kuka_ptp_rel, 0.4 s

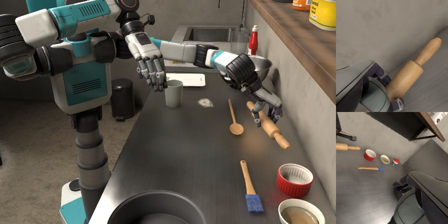R joints 120 18 -82 110 -99 98 -89, 448 60 257, 0 0 -100, 100 0 0, 93, tips 15 -10 122, 21 103 119, 4 105 123, -13 105 119, -28 101 98. L joints 75 57 -62 90 43 -90 73, 617 412 61, 0 0 -100, -68 -74 0, 30, tips 19 -23 122, 15 -69 122, 3 -67 122, -12 -65 119, -27 -64 108. Torso joints 363. Camera 1106 -374 565, -71 53 -47, 60 80 -2

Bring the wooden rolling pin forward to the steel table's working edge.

L: PTP_REL {A1 0.53, A2 -0.22, A3 0.32, A4 0.69, A5 0.15, A6 -1.26, A7 0.14}
L: GRIP(15.7)
L: SET_thumb({thumb_x -1.1, thumb_y -0.5, thumb_z 0.2})
L: SET_index({index_x -0.1, index_y -1.0, index_z 0.6})
L: SET_little({little_x 0.2, little_y 0.3, little_z -0.1})
